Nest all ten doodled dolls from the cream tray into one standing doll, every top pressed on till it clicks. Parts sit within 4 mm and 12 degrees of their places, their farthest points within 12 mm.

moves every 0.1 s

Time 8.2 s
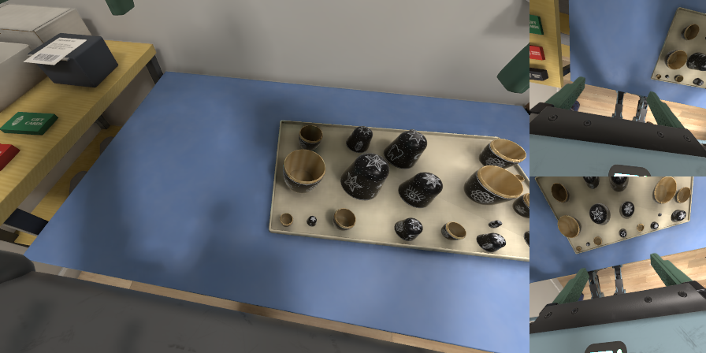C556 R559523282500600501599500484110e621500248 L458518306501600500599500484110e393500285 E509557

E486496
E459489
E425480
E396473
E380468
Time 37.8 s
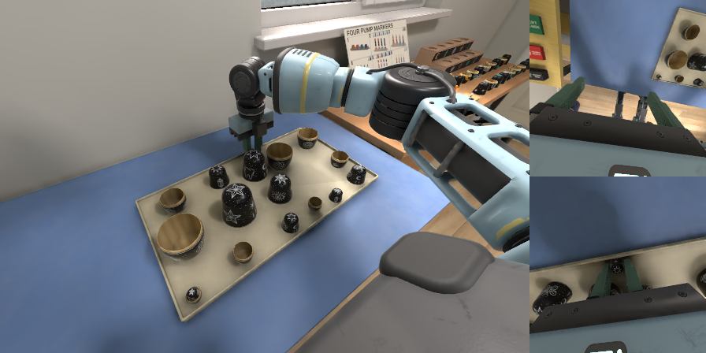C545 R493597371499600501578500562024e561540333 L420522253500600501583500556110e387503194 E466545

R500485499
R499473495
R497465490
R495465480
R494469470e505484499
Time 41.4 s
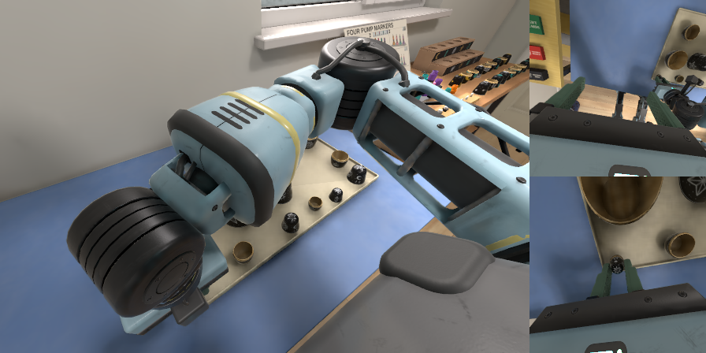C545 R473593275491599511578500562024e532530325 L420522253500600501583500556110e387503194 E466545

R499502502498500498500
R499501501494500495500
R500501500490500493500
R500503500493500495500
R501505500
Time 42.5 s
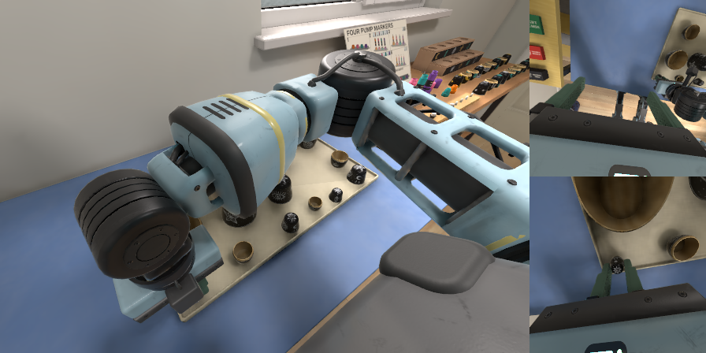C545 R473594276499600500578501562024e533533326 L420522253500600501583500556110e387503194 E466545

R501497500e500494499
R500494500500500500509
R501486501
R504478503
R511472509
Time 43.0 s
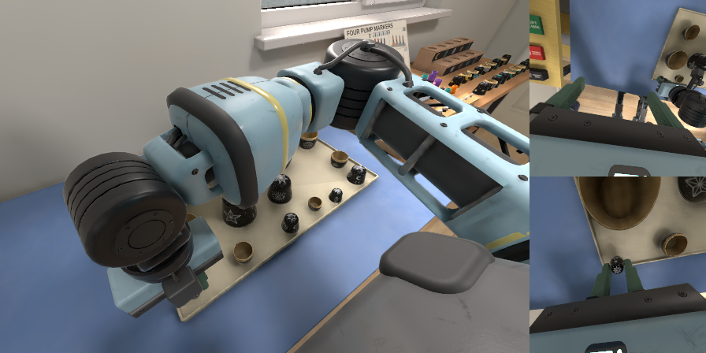C545 R474589277499600500578500562024e534530326 L420522253500600501583500556110e387503194 E466545

R518469515
R526474522
R533483527
R538492531e551498509
R540499532e556501507
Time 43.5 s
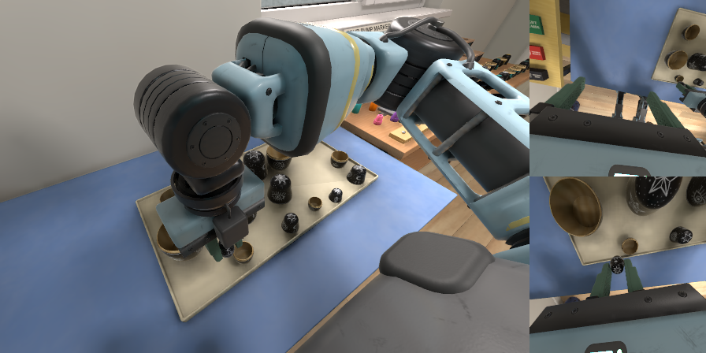C545 R489577289499600500578501562024e555525331 L420522253500600501583499556110e387503194 E466545

R541505533
R541508533
R541509532
R540510532
R540511532e551510487
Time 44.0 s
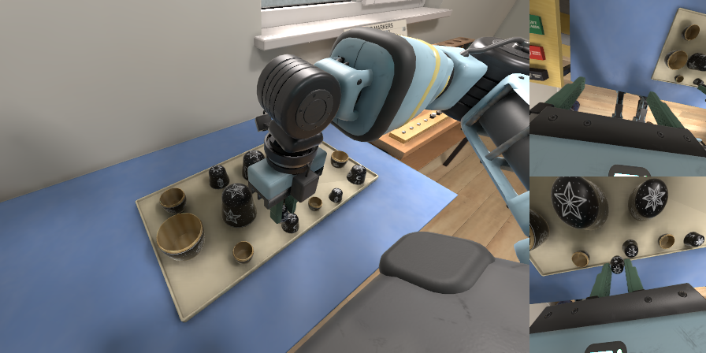C545 R512581308499600500578501562024e587532329 L420522253500600501583499556110e387503194 E466545

R539511532e548508484
R535508529
R530507523
R520505516
R512503510
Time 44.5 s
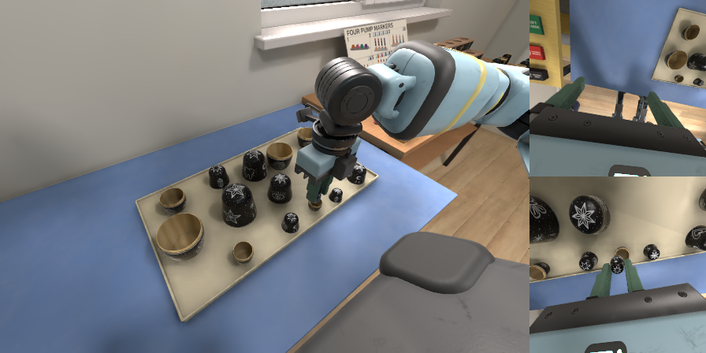C545 R529585322499600500578501562024e607536321 L420522253500600501583500556110e387503194 E466545

R505501505
hold
hold
hold
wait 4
R499506500499500499500
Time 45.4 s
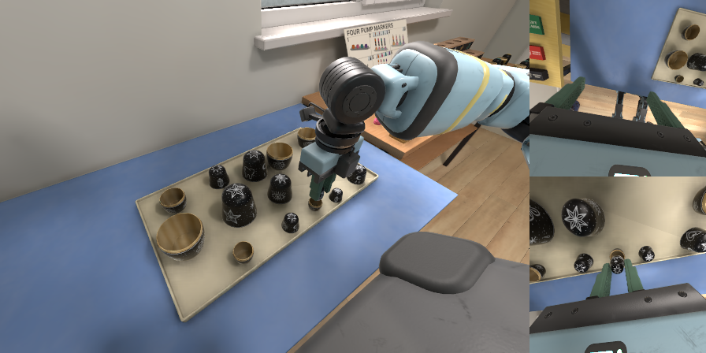C545 R530585323499600500578501562024e608536321 L420522253500600501583500556110e387503194 E466545

R499512499
R500514500
R501513500
R500510500
R500507500
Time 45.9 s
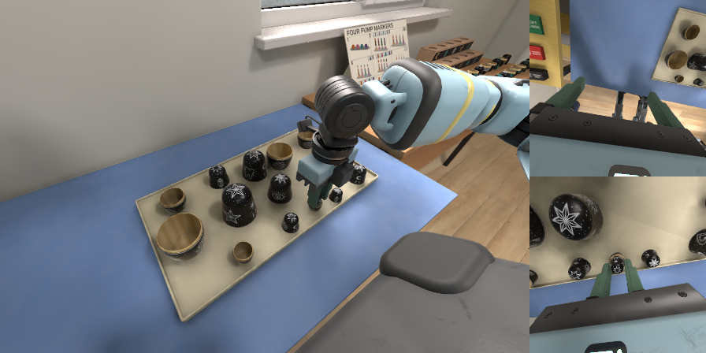C545 R530592323500600499578500562024e608539321 L420522253500600501583500556110e387503194 E466545

hold
R500501500
hold
hold
R500500500500500500510
hold
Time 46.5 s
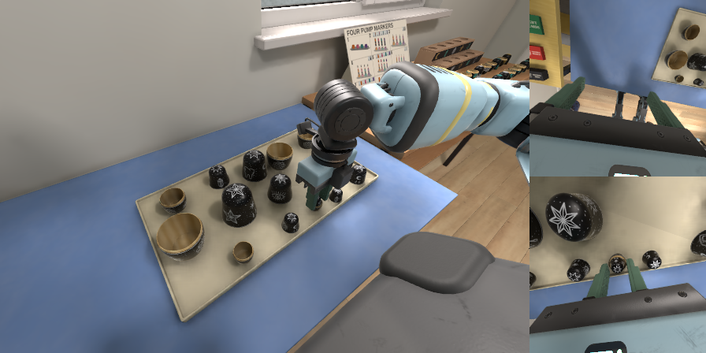C545 R530593323500600499578500562034e608539321 L420522253500600501583500556110e387503194 E466545

hold
hold
R500497500
R500492500
R502485501500500500509
R505479503
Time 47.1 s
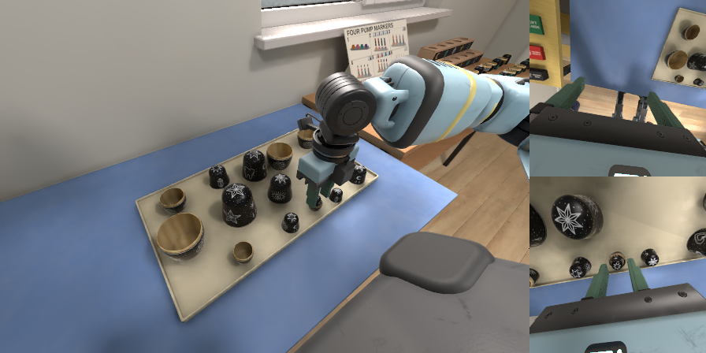C545 R530590323500600499578500562034e608538321 L420522253500600501583500556110e387503194 E466545

R510481506
R517490509
R521500512
R523507513501499501500
R520509511
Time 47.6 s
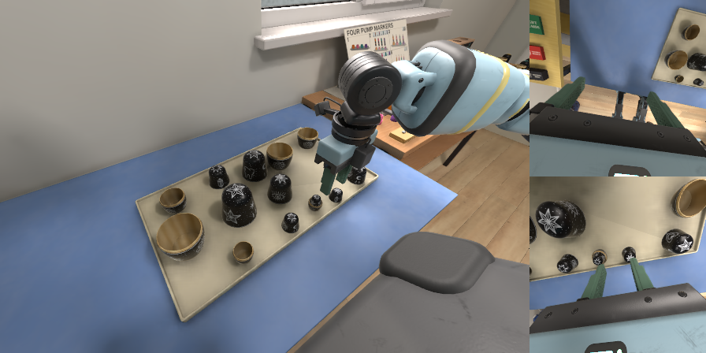C545 R540585328499600500578501563043e617538315 L420522253500600501583499556110e387503194 E466545

R513506508500500500500
R507503504
hold
hold
hold
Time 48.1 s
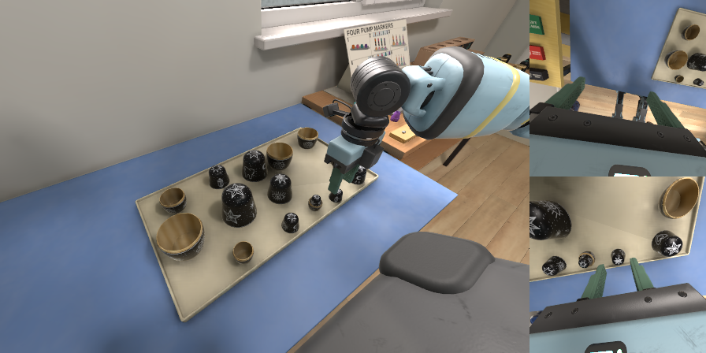C545 R544587330499600500578501563043e620539312 L420522253500600501583500556110e387503194 E466545

R500506501
R500512501
R500518500
R500522500e500501500
R500519500
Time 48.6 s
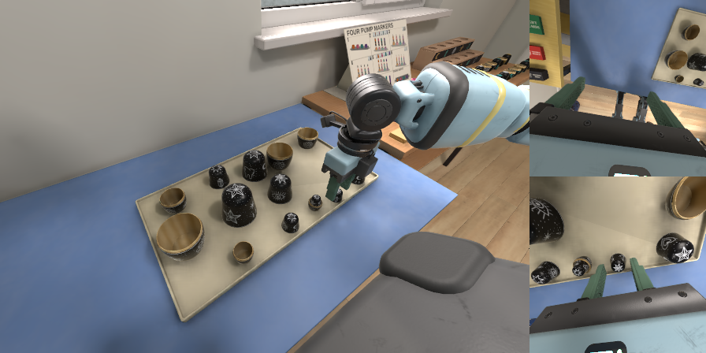C545 R544594331499600500578501563043e620540312 L420522253500600501583500556110e387503194 E466545

R500511500
R500505500
R500502500
hold
R500500500
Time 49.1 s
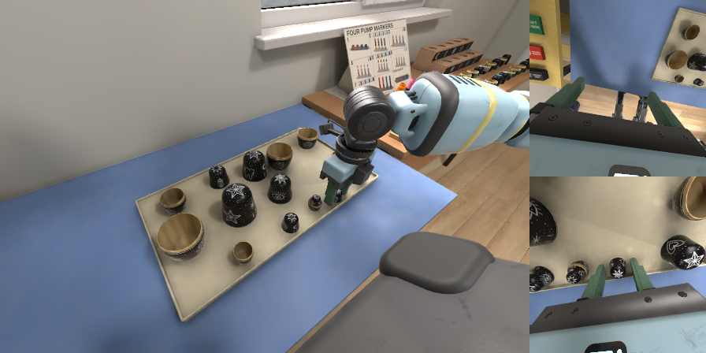C545 R544598331499600500578501563043e620541312 L420522253500600501583500556110e387503194 E466545

R500500500500500500475
hold
hold
hold
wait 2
R500494500
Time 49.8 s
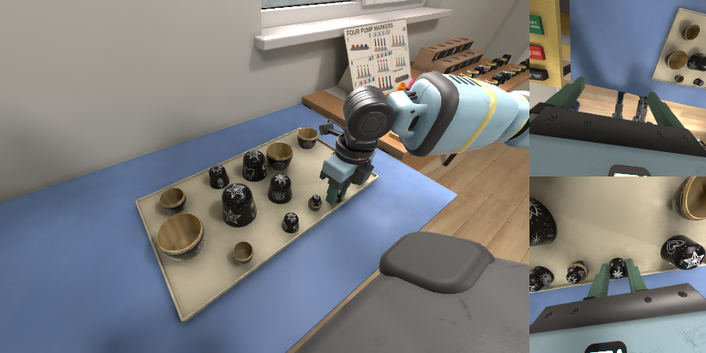C545 R544598331499600500578501563030e620541312 L420522253500600501583500556110e387503194 E466545

R499488500
R497479499
R493473497
R486476493
R481483490
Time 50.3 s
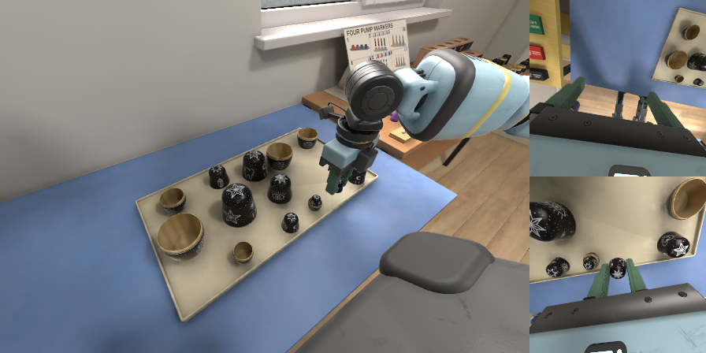C545 R541588330499600500578501562030e617538315 L420522253500600501583500556110e387503194 E466545

R477492488
R476499487
R482502490e484495510
R489501494
hold
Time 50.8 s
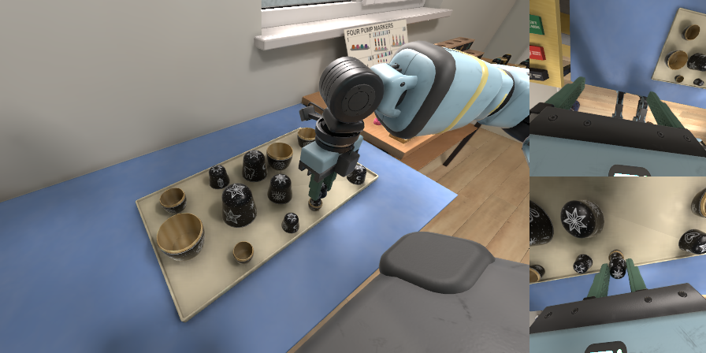C545 R530585323499600500578501563030e608536321 L420522253500600501583500556110e387503194 E466545

hold
hold
R500500500
R500501500
R500503500501500501500
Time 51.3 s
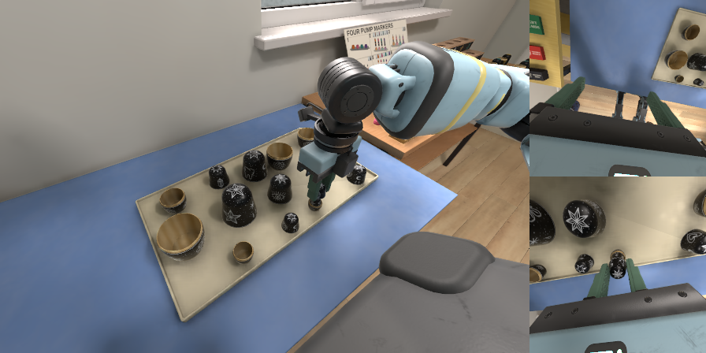C545 R530586323499600500578501563030e608536321 L420522253500600501583500556110e387503194 E466545

R500505500503500502500
R500507500505500504500
R500508499506500506500
R501509499505500505500
R501509499504500503500
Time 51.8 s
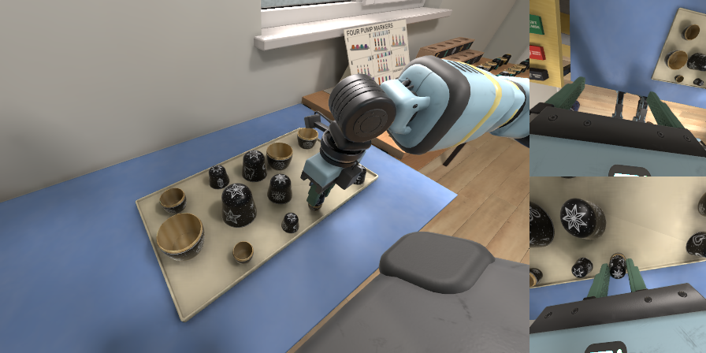C545 R530590323491599509578501563030e612538318 L420522253500600501583500556110e387503194 E466545

R500509500
R500508500
R499505501
R498503502498500498500
R499501502494500495500
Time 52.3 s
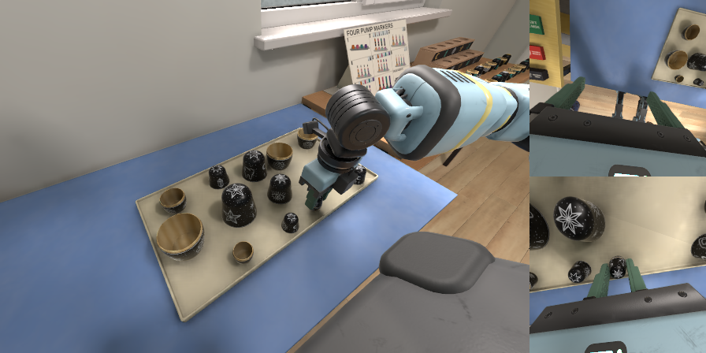C545 R529593323493599508578501563030e612539318 L420522253500600501583500556110e387503194 E466545

R500501500491500493500
R500503500493500495500
R500505500
R501506499
R501507500
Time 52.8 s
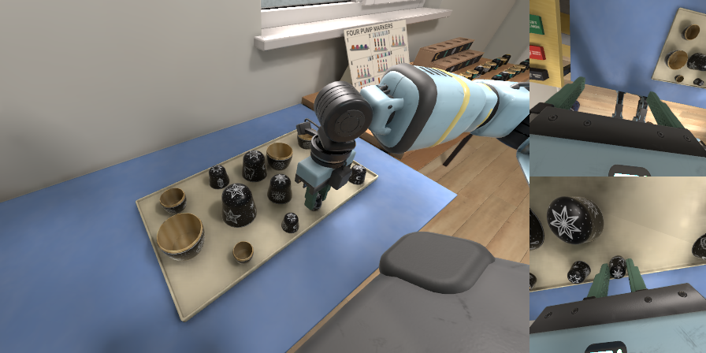C545 R529594324498600500578501562030e608539321 L420522253500600501583500556110e387503194 E466545

R500507500
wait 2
R500501499
R500494499
R497485497
R491477493
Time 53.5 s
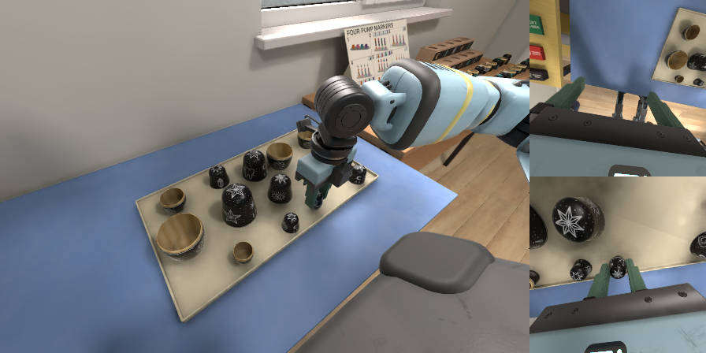C545 R529591323498600500578502562030e607538321 L420522253500600501583500556110e387503194 E466545

R480476485e477487511
R469480477e465483515
R462488471
R458495468500500500500
R457502467
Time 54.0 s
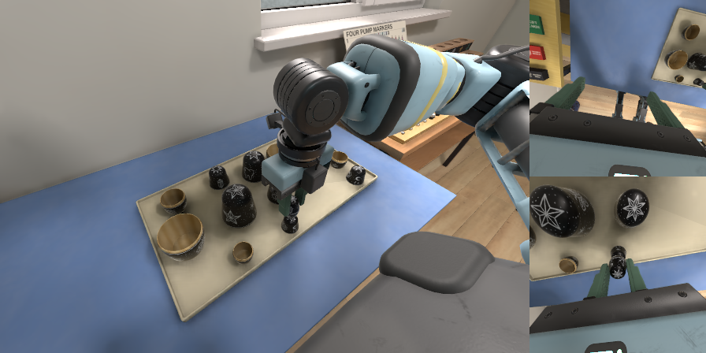C545 R512583310499600500578501562030e587533329 L420522254500600501583500556110e387504194 E466545

R457503468e445495510
R461503470e448494505
R468502475e458496502
R477502483e471498500
R486502490
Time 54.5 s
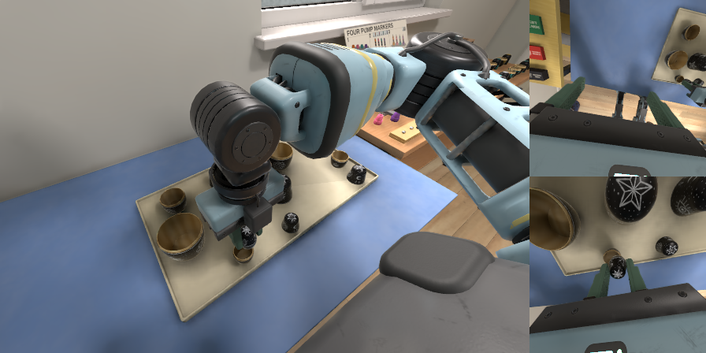C545 R493584295499600500578500562030e562530332 L420522253500600501583500556110e387503194 E466545

R494501495
hold
hold
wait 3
R501500501
hold
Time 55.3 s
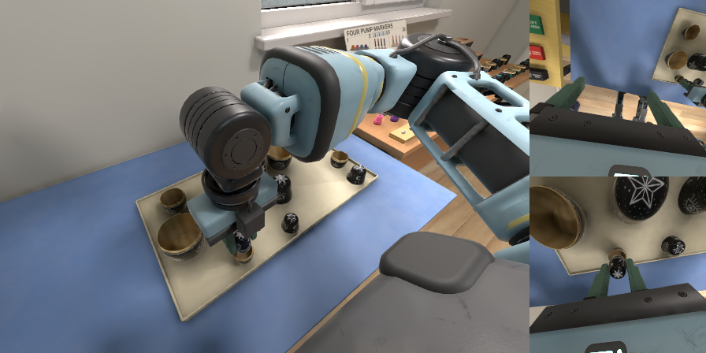C545 R491584294499600500578501562030e560530332 L420522253500600501583500556110e387503194 E466545

hold
hold
R500506500
R500512500501500501500
R500515500
R500515499
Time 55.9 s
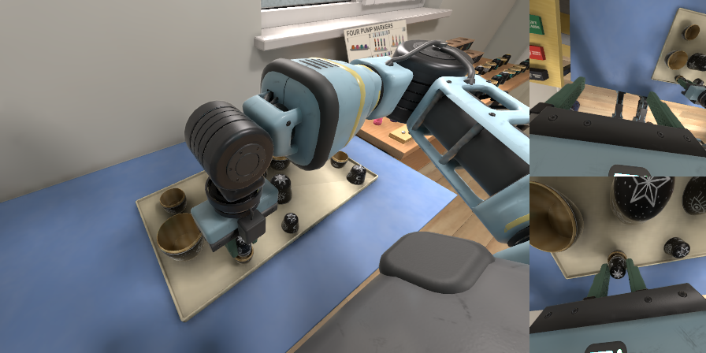C545 R491588294498600501578501562030e560532332 L420522253500600501583500556110e387503194 E466545

R500511500
R500507500
R500504500
hold
hold
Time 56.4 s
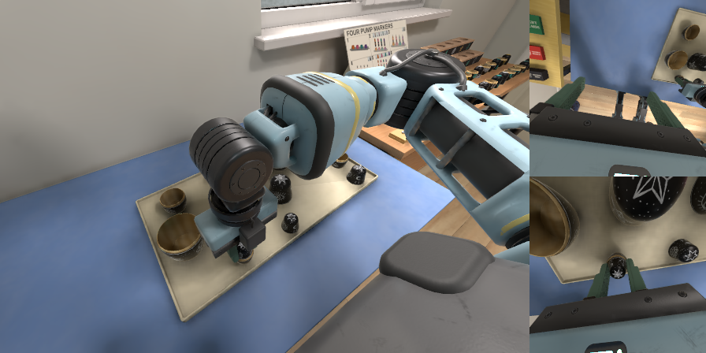C545 R491592294498600501578501562030e560535332 L420522253500600501583500556110e387503194 E466545

R500500500500500500510
hold
hold
hold
R500499500
R500494500
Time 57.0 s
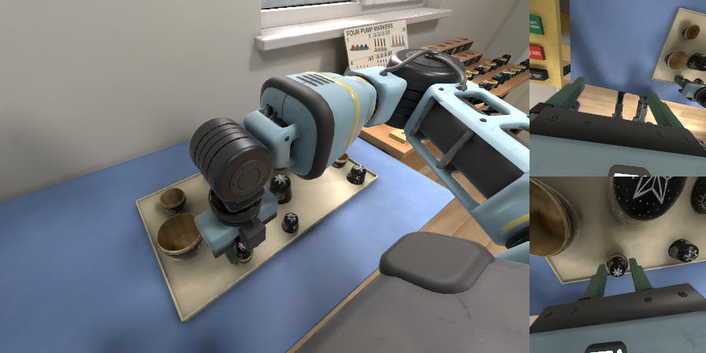C545 R491592294498600501578501562040e560535332 L420522253500600501583500556110e387503194 E466545

R501487501500500500510
R504478503
R508472506
R516478511e522488499
R524488517e533495499
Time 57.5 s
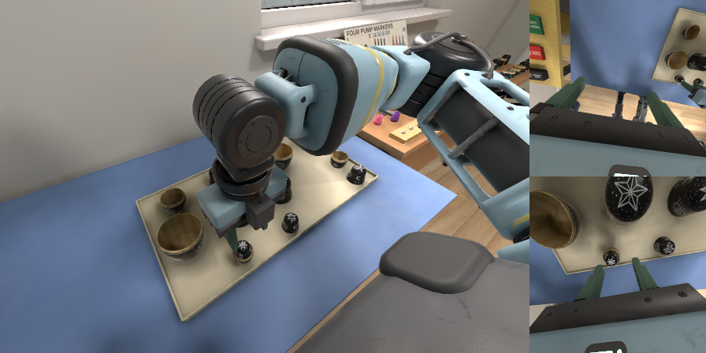C545 R496581297498600501578501562050e566529332 L420522253500600501583499556110e387503194 E466545

R531501523e542505498
R535510526500500499500e546510496
R533514524e542511494
R526512519500500499500e532508493
R518508513
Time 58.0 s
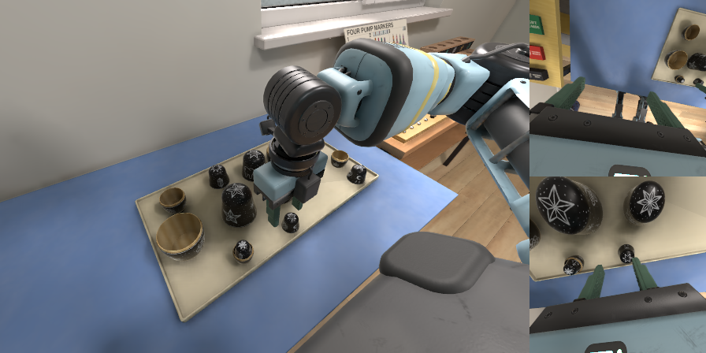C545 R512585309499600500578501562050e588533329 L420522253500600501583500556110e387503194 E466545

R511505507
R505503503
hold
hold
hold
hold
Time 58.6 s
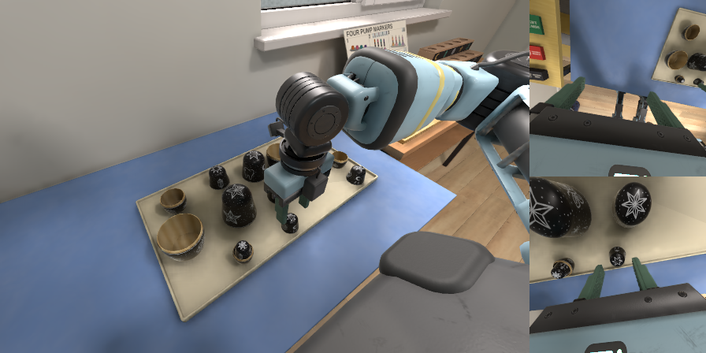C545 R515586311499600500578500562050e591534328 L420522254500600501583500556110e387504194 E466545

R500506500
R500513500
R500521500
R499526500
R500521500
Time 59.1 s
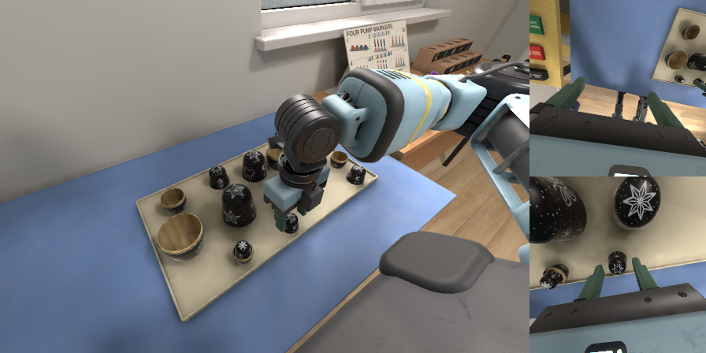C545 R515595311499600500578500562050e591539329 L420522254500600501583500556110e387504194 E466545

R500513500
R500507499
hold
R500500500
R500500500500500500475
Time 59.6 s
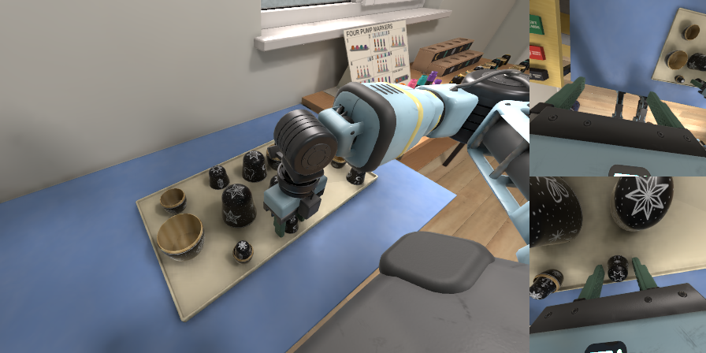C545 R515599311499600501578500562050e591540329 L420522254500600501583500556110e387504194 E466545

hold
hold
hold
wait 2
R500494500
R499487500
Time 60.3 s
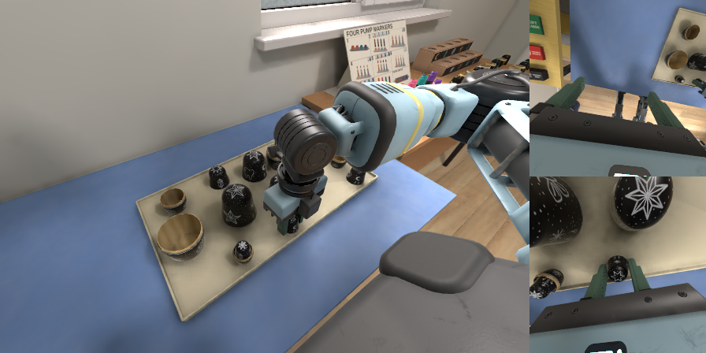C545 R515598311499600500578500562037e591540329 L420522254500600501583500556110e387504194 E466545

R496478498
R491471494e489484503
R484473488e479482505
R475478482
R468487477
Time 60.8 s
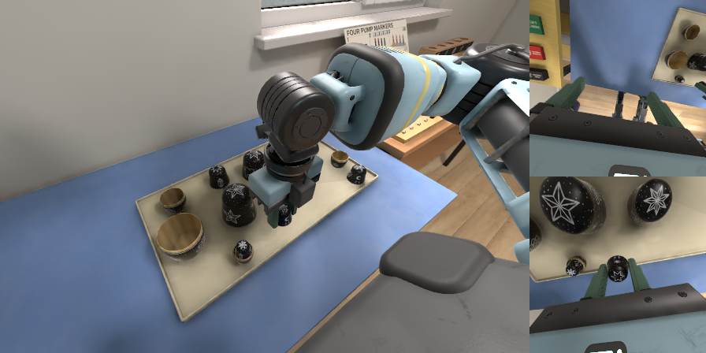C545 R508584306499600501578500562037e582532331 L420522253500600501583500556110e387503194 E466545

R466496475
R469499477
R474500481e466494500
R482500487
R489500493
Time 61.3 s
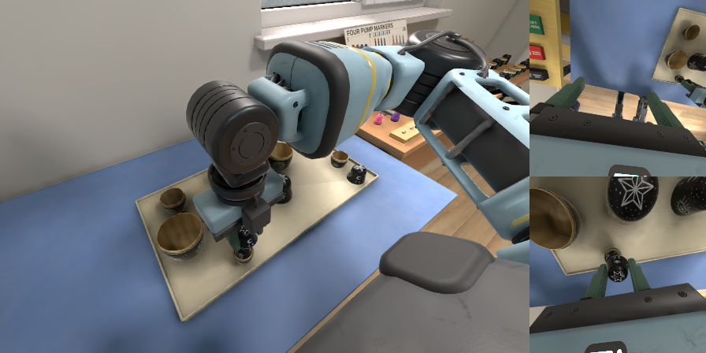C545 R493583295500600501578500562037e561529332 L420522253500600501583500556110e387503194 E466545

hold
R499500499
hold
hold
R501504500501500501500
R501507500503500502500
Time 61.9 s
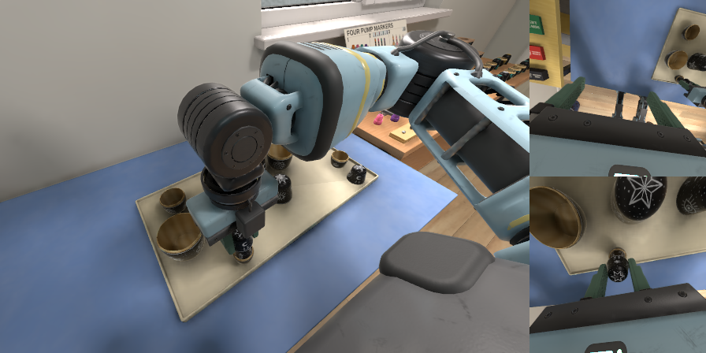C545 R492583294499600501578500562037e560529332 L420522253500600501583500556110e387503194 E466545

R501509499505500504500
R500509499506500505500
R501510499505500504500
R501511499504500503500
R500511500
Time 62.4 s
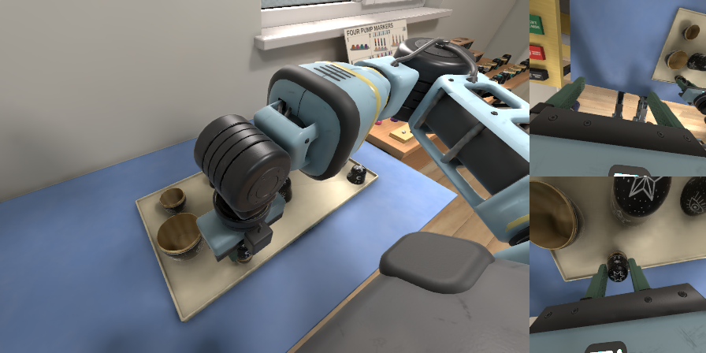C545 R492589293492599510578500562037e560531332 L420522253500600501583500556110e387503194 E466545

R500509501
R499505502499500499500
R498502502498500498500
R498502501494500496500
R500502500491500493500
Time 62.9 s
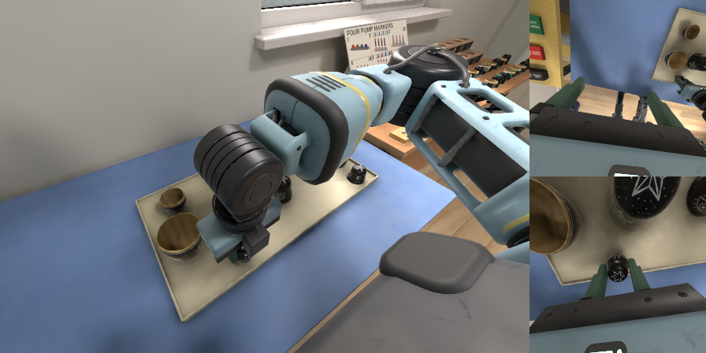C545 R491592294495600506578500562037e560534332 L420522253500600501583500556110e387503194 E466545

R500503500493500495500
R500505500
R501506500
R501507500
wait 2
R501501500
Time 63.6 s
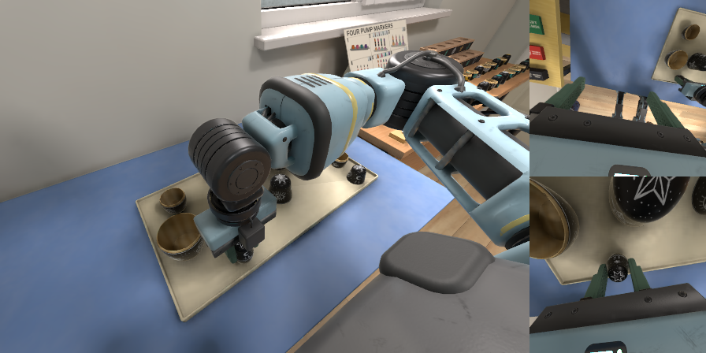C545 R491592294499600500578501562037e559535332 L420522253500600501583500556110e387503194 E466545

R502495501
R505488504e506490499
R509482509
R517482519
R526484529
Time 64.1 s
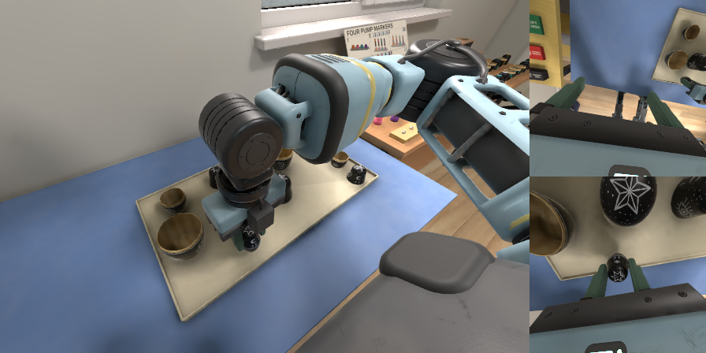C545 R496586299499600500578501562037e567531332 L420522253500600501583499556110e387503194 E466545

R532487534
R534491537
R534494537e544499490
R534496537
R534498537
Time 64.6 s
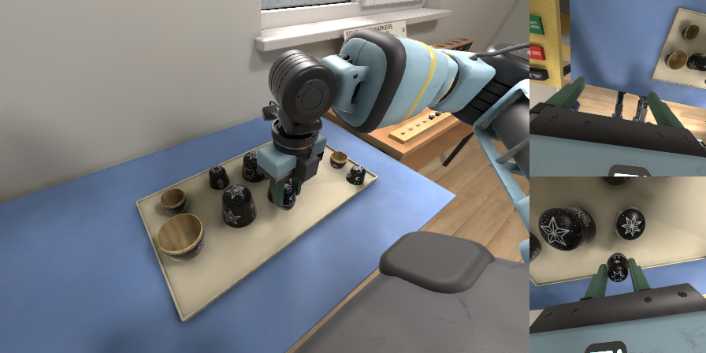C545 R514582319498600500578501562037e592533328 L419523254500600501583499556110e387504194 E466545

R534500537
R534500538
R534500537
R534500537
R534500537
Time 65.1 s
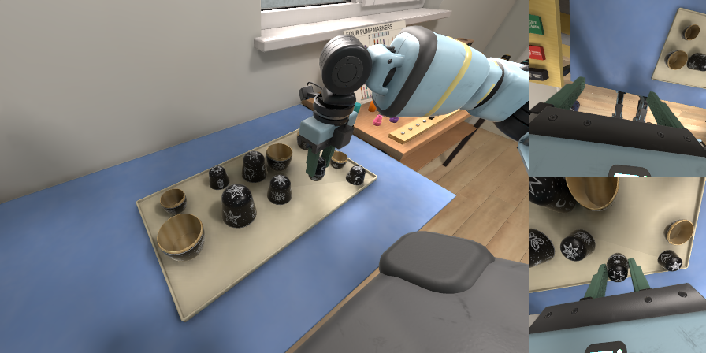C545 R533582340498600500578501562037e608537321 L419523254500600501583499556110e387504194 E466545

R534500537
R533500536
R529500532
R523500526
R516500518
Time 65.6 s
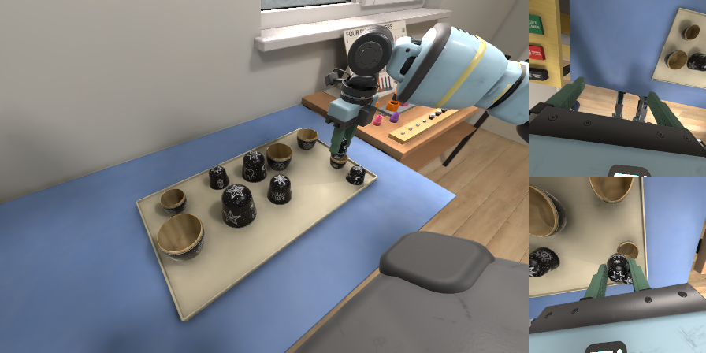C545 R550582358499600500578501562037e615538316 L419523254500600501583500556110e387504194 E466545

R510500511
R504500505
hold
hold
R500499500
R500501500
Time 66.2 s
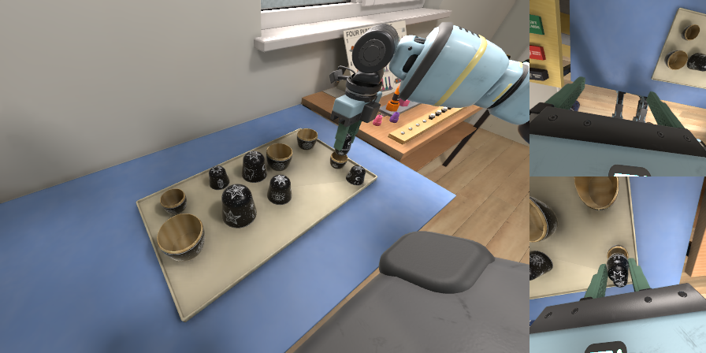C545 R552582361499600501578501562037e615538316 L419523254500600501583500556110e387504194 E466545

R500507500
R500514500
R500517500e501500500
R500517499
R500512500
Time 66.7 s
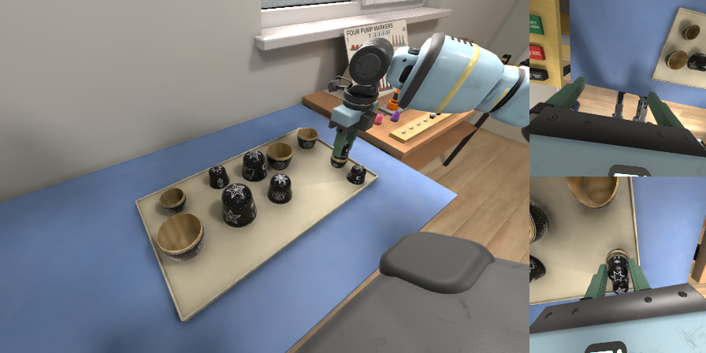C545 R552588361499600501578500562037e616538315 L420522253500600500583500556110e387503194 E466545

R500509500
hold
R500501500
hold
hold
R500500500500500500510
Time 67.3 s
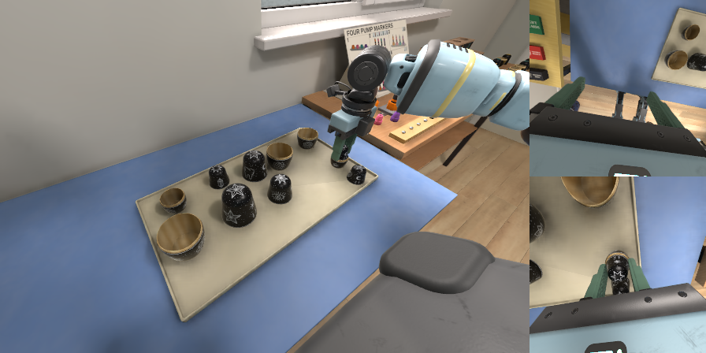C545 R552590361499600501578500562037e616539315 L420522253500600501583500556110e387503194 E466545

hold
hold
hold
R500497500
R500491500
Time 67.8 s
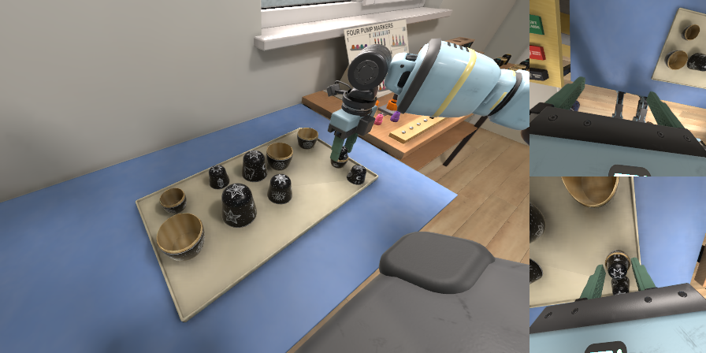C545 R552589361499600501578500562047e616539315 L420522253500600501583500556110e387503194 E466545

R501484499500500500511
R502478497
R505481492
R510489484
R514499477
